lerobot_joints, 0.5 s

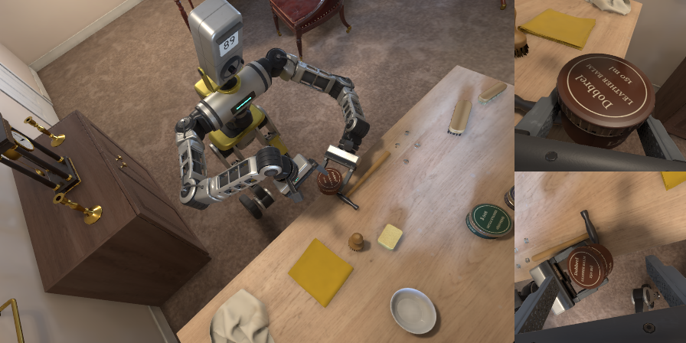R joints 95 29 -66 82 -87 91 64, 531 -74 183, 22 39 -90, -12 -90 -42, 100. L joints 54 33 -48 91 -81 56 -42, 523 15 61, 19 -88 -43, -98 -21 0, 78. Torso joints 337. Camera 830 -307 927, -52 17 -84, 63 74 -24
{"right_j1.pos": 94.6, "right_j2.pos": 28.8, "right_j3.pos": -65.6, "right_j4.pos": 81.7, "right_j5.pos": -86.7, "right_j6.pos": 90.6, "right_j7.pos": 64.3, "right_grip.pos": 91, "left_j1.pos": 53.8, "left_j2.pos": 32.8, "left_j3.pos": -47.7, "left_j4.pos": 91.2, "left_j5.pos": -81.3, "left_j6.pos": 55.9, "left_j7.pos": -42.2, "left_grip.pos": 71, "t1.pos": 336.7}

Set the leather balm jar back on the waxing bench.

{"right_j1.pos": 99.2, "right_j2.pos": 23.1, "right_j3.pos": -70.1, "right_j4.pos": 81.3, "right_j5.pos": -87.6, "right_j6.pos": 96.7, "right_j7.pos": 109.0, "right_grip.pos": 89, "left_j1.pos": 53.7, "left_j2.pos": 32.9, "left_j3.pos": -47.4, "left_j4.pos": 90.8, "left_j5.pos": -80.3, "left_j6.pos": 56.7, "left_j7.pos": -43.5, "left_grip.pos": 55, "t1.pos": 336.7}
